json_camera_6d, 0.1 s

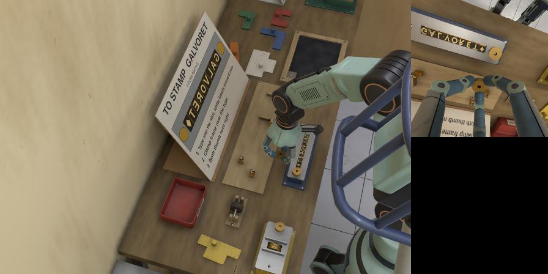R 216 48 1596, 1 59 81, -52 69 -50, 19, tips 0 -18 146, 15 8 146, -16 9 146. Base. Camera 1422, -2 -58 -81
{"arm": {"position": [0.216, 0.048, 1.596], "rotation": [0.856, 0.413, -0.311, -0.517, 0.694, -0.502], "gripper": 0.019, "thumb": [0.000, -0.018, 0.146], "index": [0.015, 0.008, 0.146], "middle": [-0.016, 0.009, 0.146]}, "base": [0.000, 0.000, 0.000]}

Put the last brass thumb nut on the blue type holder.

{"arm": {"position": [0.260, 0.003, 1.626], "rotation": [0.971, 0.181, -0.158, -0.239, 0.792, -0.562], "gripper": 0.005, "thumb": [0.000, -0.003, 0.139], "index": [-0.003, -0.003, 0.135], "middle": [0.001, 0.000, 0.137]}, "base": [0.000, 0.000, 0.000]}
